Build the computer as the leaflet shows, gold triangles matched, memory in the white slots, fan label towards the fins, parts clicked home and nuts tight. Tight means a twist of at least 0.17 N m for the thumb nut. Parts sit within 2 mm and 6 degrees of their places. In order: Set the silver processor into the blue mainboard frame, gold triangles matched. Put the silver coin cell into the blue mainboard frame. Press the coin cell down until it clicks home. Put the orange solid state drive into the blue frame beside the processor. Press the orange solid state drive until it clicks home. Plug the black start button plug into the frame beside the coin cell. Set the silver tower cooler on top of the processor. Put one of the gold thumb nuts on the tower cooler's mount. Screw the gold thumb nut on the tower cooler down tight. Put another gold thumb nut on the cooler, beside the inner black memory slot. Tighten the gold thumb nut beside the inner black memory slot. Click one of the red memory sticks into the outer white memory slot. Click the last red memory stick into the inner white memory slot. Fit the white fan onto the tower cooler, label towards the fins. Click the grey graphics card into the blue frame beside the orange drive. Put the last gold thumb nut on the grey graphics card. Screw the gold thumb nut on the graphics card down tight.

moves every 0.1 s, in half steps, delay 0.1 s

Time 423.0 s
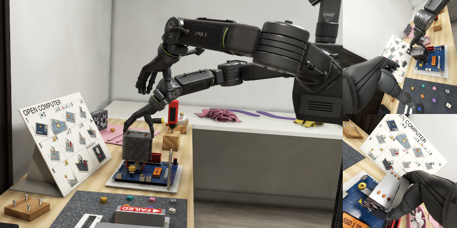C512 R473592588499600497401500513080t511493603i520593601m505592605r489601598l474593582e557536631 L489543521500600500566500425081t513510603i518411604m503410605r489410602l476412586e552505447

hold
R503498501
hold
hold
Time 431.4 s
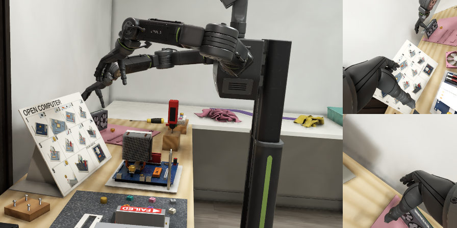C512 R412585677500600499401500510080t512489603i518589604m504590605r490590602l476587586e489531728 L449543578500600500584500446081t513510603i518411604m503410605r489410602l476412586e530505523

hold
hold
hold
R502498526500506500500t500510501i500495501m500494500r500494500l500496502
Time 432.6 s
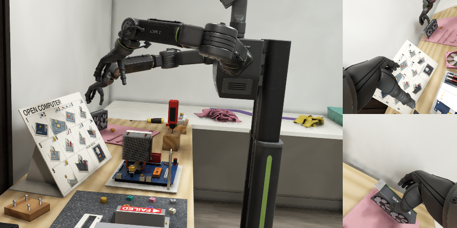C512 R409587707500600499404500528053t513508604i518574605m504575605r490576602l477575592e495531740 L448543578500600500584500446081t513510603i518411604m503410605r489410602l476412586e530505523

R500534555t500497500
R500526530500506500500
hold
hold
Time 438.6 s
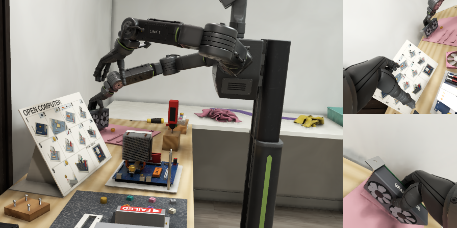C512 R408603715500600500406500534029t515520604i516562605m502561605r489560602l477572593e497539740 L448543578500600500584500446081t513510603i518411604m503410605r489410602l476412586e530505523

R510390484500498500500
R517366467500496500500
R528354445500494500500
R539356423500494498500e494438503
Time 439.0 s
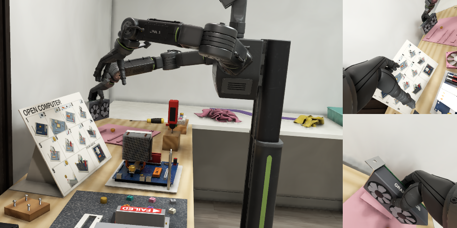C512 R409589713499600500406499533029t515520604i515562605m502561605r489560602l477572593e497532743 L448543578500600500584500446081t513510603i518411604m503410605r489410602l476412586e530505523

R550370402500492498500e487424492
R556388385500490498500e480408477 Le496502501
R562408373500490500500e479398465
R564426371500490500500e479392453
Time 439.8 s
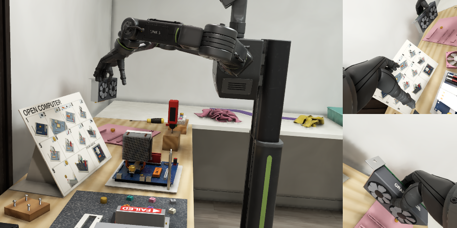C512 R424559681499600500403499524029t515520604i515562605m502561605r489560602l477572593e493506736 L448543578500600500584500446081t513510603i518411604m503410605r489410602l476412586e529505523

hold
R504494499500500500500
hold
hold
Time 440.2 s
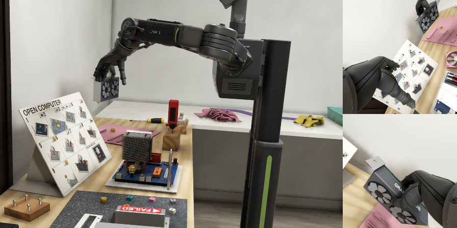C512 R427558676500600500403500523029t515520604i515562605m502561605r489560602l477572593e493502734 L448543578500600500584500446081t513510603i518411604m503410605r489410602l476412586e529505523

hold
hold
R504496499
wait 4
B496504500
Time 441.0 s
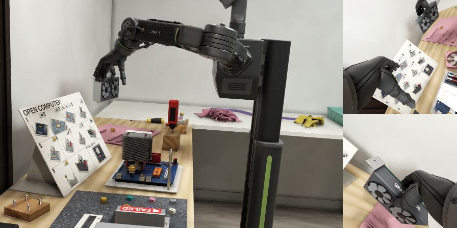C512 R427558676500600500403500523029t515520604i515562605m502561605r489560602l477572593e493502733 L448543578500600500584500446081t513510603i518411604m503410605r489410602l476412586e529505523

R502496502 B489511500
B480520500
B472528501
B464535501
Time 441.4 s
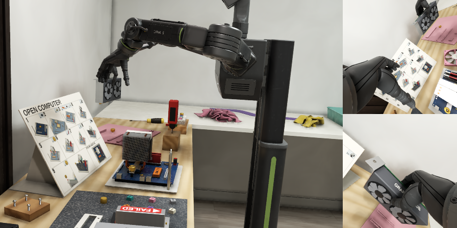C512 R431558671500600500403500523029t515520604i515562605m502561605r489560602l477572593e497502729 L453543573500600500584500446081t513510603i518411604m503410605r489410602l476412586e534506519

B459540501
B455544501
B452547502
B450548502
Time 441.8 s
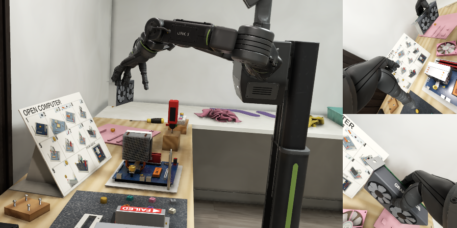C512 R449558652500600500403500523029t515520604i515562605m502561605r489560602l477572593e512502712 L470543554500600500584500446081t513510603i518411604m503410605r489410602l476412586e550506502

B450548501
B452547501
B456544501
B460539501
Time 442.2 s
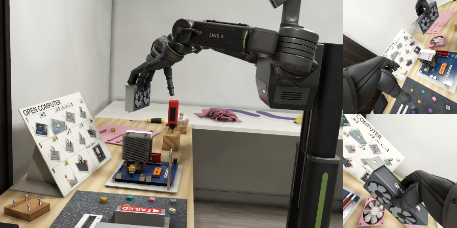C512 R468558631500600500403500522029t515520604i515562605m502561605r489560602l477572593e531502691 L491543533500600500585500447081t513510603i518411604m503410605r489410602l476412586e570505481

B466533501
B473527501
B481519501
B489511500
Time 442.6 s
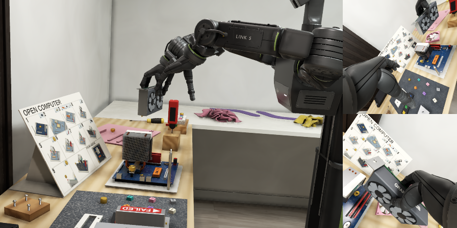C512 R481558616500600500402500522029t515520604i515562605m502561605r489560602l477572593e545502676 L503543519500600500585500447081t513510603i518411604m503410605r489410602l476412586e584505466

hold
hold
hold
hold
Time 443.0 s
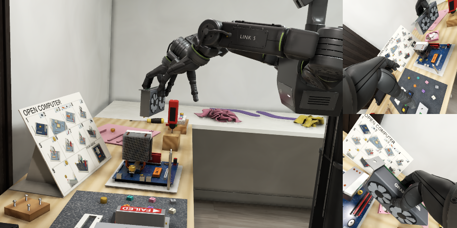C512 R482558615500600500402500522029t515520604i515562605m502561605r489560602l477572593e548502673 L504543518500600500585500447081t513510603i518411604m503410605r489410602l476412586e586505463

hold
hold
hold
hold
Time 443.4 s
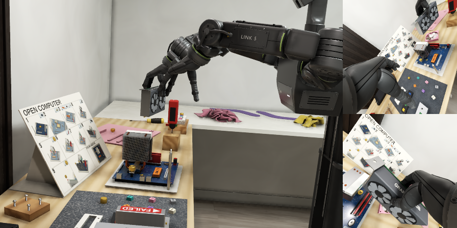C512 R483558615500600500402500522029t515520604i515562605m502561605r489560602l477572593e548502673 L505543517500600500585500447081t513510603i518411604m503410605r489410602l476412586e587506463

hold
hold
hold
R517492477500498500500e498480482
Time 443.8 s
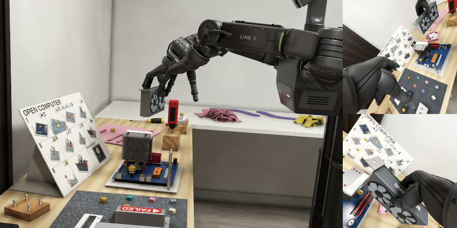C512 R482558615500600500402500522029t515520604i515562605m502561605r489560602l477572593e548502673 L505543517500600500585500447081t513510603i518411604m503410605r489410602l476412586e587505463

R530490451500496500500e495460462
R547492415500492500500e489450439
R561496390500492500500e486446415
R569512375500490500500e484456401
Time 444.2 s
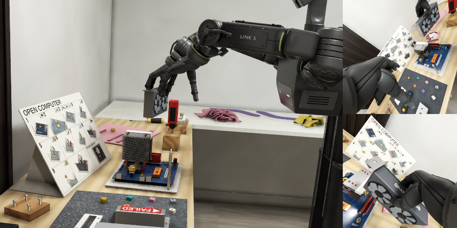C512 R486557607500600500402500520029t515520604i515562605m502561605r489560602l477572593e547497669 L505543517500600500585500447081t513510603i518411604m503410605r489410602l476412586e587505463

R573532373500490500500e479478396
R568560381500490500500e476506398
R562584394500492500500
R549610414500492500500
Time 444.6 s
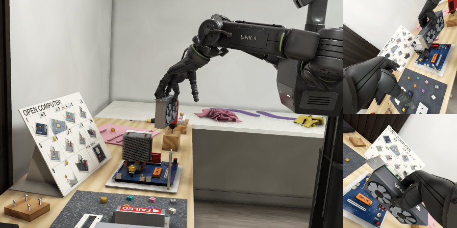C512 R497563587500600500401500514029t515520604i515562605m502561605r489560602l477572593e544492654 L505543517500600500585500447081t513510603i518411604m503410605r489410602l476412586e587505463

R539624434
R528624456
R520614473
R512592488498498502500
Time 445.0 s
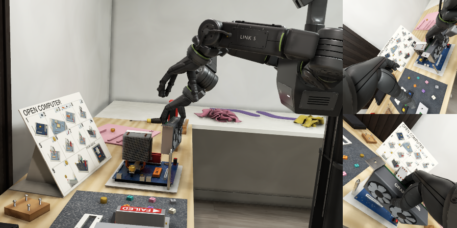C512 R503583576500600501401500512029t515520604i515562605m502561605r489560602l477572593e540503641 L505543517500600500585500447081t513510603i518411604m503410605r489410602l476412586e586505463

R507570495
R504542499
R502520502500500500500
hold
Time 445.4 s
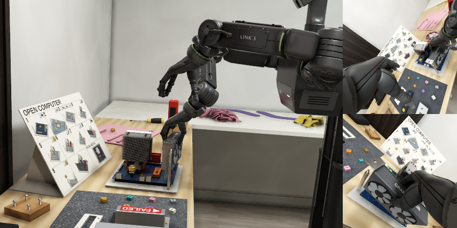C512 R503594575499600500401499511029t515520604i515562605m502561605r489560602l477572593e538512638 L505543517500600500585500447081t513510603i518411604m503410605r489410602l476412586e587505463

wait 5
R503496504
hold
hold
R502500502502492500500
R502504502504484497500
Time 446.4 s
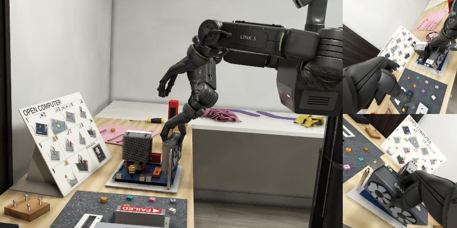C512 R503595575500600500401500511029t515520604i515562605m502561605r489560602l477572593e538513638 L505543517500600500585500447081t513510603i518411604m503410605r489410602l476412586e587505463

R504506501506482497500
R504508501506484497500e499514506
hold
hold
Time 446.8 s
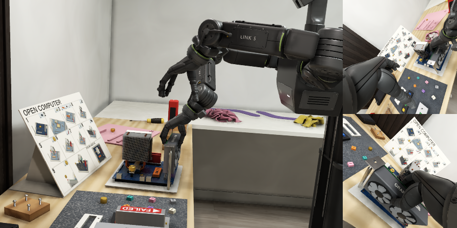C512 R503596575501600503400501503029t515520604i515562605m502561605r489560602l477572593e538514638 L505543517500600500585500447081t513510603i518411604m503410605r489410602l476412586e587505463

hold
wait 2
R502498500
R504500499
R504502499
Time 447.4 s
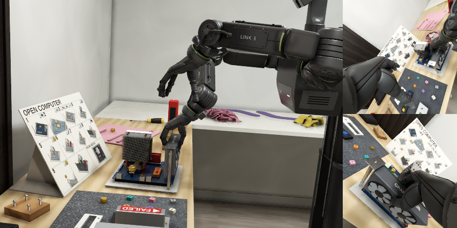C512 R504597575501600504400501501029t515520604i515562605m502561605r489560602l477572593e538515639 L505543517500600500585500447081t513510603i518411604m503410605r489410602l476412586e587505463

R504504499
R502506502
R502508502
R502508502
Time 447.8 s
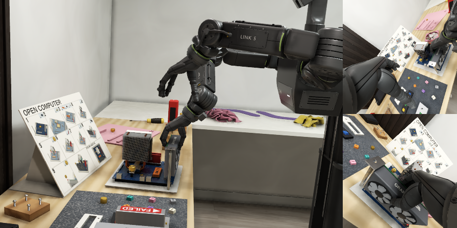C512 R504598575501600504400501501029t515520604i515562605m502561605r489560602l477572593e538516638 L505543517500600500585500447081t513510603i518411604m503410605r489410602l476412586e587505463

R502508502
R502506502
R502506502e499518504
R502506502e499524504
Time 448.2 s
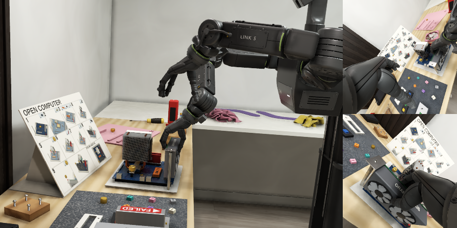C512 R504600575501600504400501501029t515520604i515562605m502561605r489560602l477572593e538517638 L505543517500600500585500447081t513510603i518411604m503410605r489410602l476412586e587505463

R504508501e499528506
Re501522504 Le498502500
hold
hold
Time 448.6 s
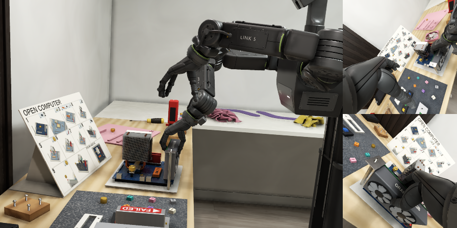C512 R504601575501600504400501501029t514520604i515562605m502561605r489560602l477572593e538521639 L505543517500600500585500447081t513510603i518411604m503410605r489410602l476412586e586506463

hold
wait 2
R502502502
R502508502
R502514502
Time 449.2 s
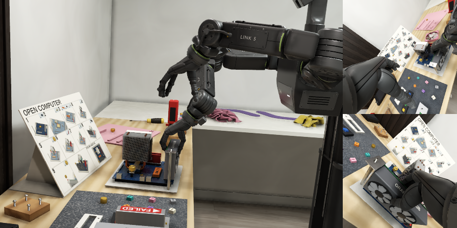C512 R504601575501600504400501501029t514520604i515562605m502561605r489560602l477572593e538521640 L505543517500600500585500447081t513510603i518411604m503410605r489410602l476412586e587506463

R504518501
R504520501
R502522502
R502524502
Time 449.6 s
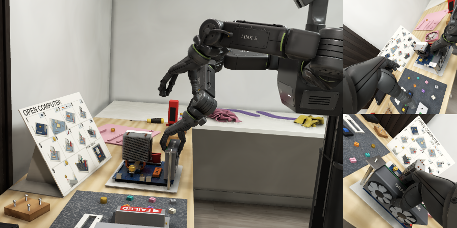C512 R504602575500600504400500501029t514520604i515562605m502561605r489560602l477572593e538522640 L505543517500600500585500447081t513510603i518411604m503410605r489410602l476412586e586506463

hold
R502524502
R502526502
hold
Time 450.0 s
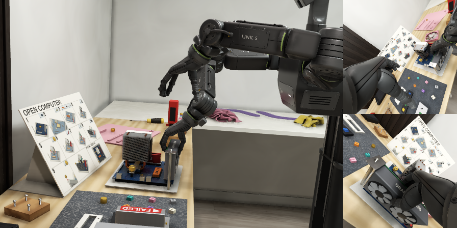C512 R504602575500600504400500501029t514519604i515561605m502560604r489560602l477572593e538522639 L505543517500600500585500447081t513510603i518411604m503410605r489410602l476412586e586505463

hold
hold
R504514501t505537482i501476492m501488496r501495499
R504504501t501514497i500492499m500496499r500498500
R504502501500500500500t500499500i501500500m500501500r500501500l500501500
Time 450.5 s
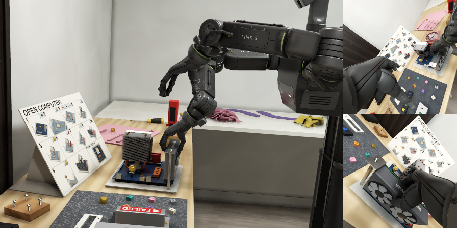C512 R503602575500600504400500501029t514519604i514561605m502561604r489560602l477572593e538523639 L505543517500600500585500447081t513510603i518411604m503410605r489410602l476412586e586506463

Rt500499500i501501500
Rt500499500i500502500m500502500r500502500l500502499
Rt500499500i500502500m500502500r500503500l500503499
Rt500494500i500505500m500506500r500506500l500506498
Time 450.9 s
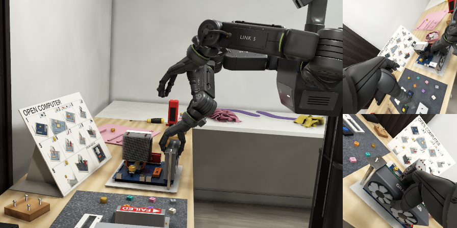C512 R503603575500600504400500501034t514516604i515564605m502563605r489562602l477572592e538523640 L505543517500600500585500447081t513510603i518411604m503410605r489410602l476412586e586506463

R505500503t500491500i502510500m501511500r500509500
Rt499493500m501508500r500507500l500507497
Ri502504500m501503500r500503500
R502498502i501498500m501498500l500502499
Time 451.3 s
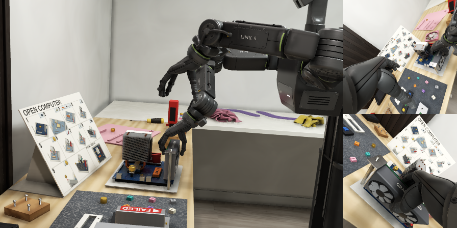C512 R504603575500600504400500501051t513509604i517573605m502572605r489570602l477579590e538523640 L505543517500600500585500447081t513510603i518411604m503410605r489410602l476412586e586506463

R502492502i501496500l500501500
R500482502t500501500l499500500
R499460504l500499501
R495436509l500497501e500460516
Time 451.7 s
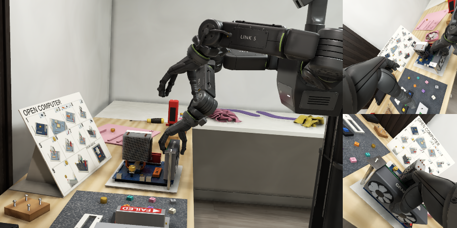C512 R504601575500600504400500501049t513508604i518570605m503570605r489570602l477578590e538522640 L505543517500600500585500447081t513510603i518411604m503410605r489410602l476412586e586506463

R477410523l500496501e502444530
R459392540498502500500l499498500e506430544
R435390557l499499500
R425396567496504501500l500499500
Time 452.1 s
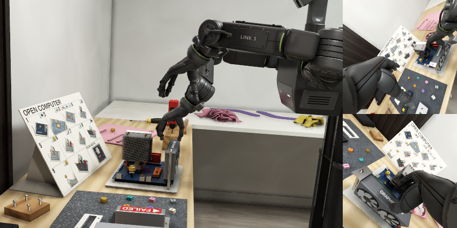C512 R500588579500600503400500502048t513509604i518569605m503570605r489570602l477572593e538514644 L505543517500600500585500447081t513510603i518411604m503410605r489410602l476412586e586506463

R425414567l500501499
R434432560498504500500l500501499
R455458543l499503499
hold
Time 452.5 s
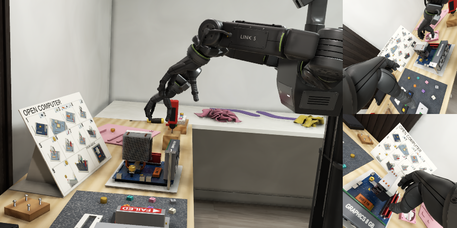C512 R488575588500600502400500504048t513509604i518569605m503570605r489570602l478569593e540507653 L505543517500600500585500447081t513510603i518411604m503410605r489410602l476412586e586506463

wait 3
R502498502
hold
Rt500499500i500501500m500499500
Rt500495501i499506501m500489496r500495499l500502499
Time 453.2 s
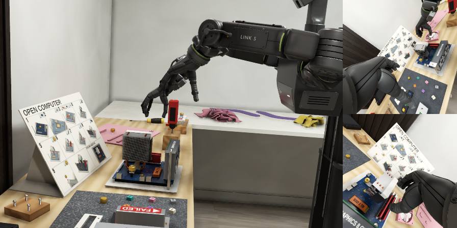C512 R486573590500600502400500504048t513509604i518569605m503570605r489570602l477569593e541506655 L505543517500600500585500447081t513510603i518411604m503410605r489410602l476412586e586506463

Rt500488501i497513501m501474483r501478491l502487498
Rt500484500i496516499m501470467r502465471l505467485
Rt500485498i496513497m501479464r502471459l505464466
Rm501491478r501485467l502480460
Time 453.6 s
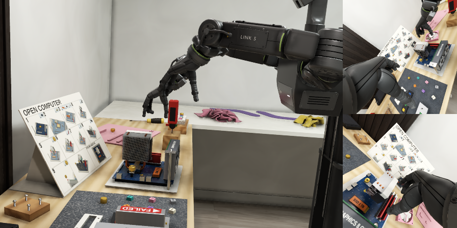C512 R486573590500600502400500504053t513498605i515583606m504545588r490548592l480553591e541506655 L505543517500600500585500447081t513510603i518411604m503410605r489410602l476412586e586506463

Rl500495472
Rm501499495r500500496l500501489
Rm500500496r501500498
Rr501500498l501500498
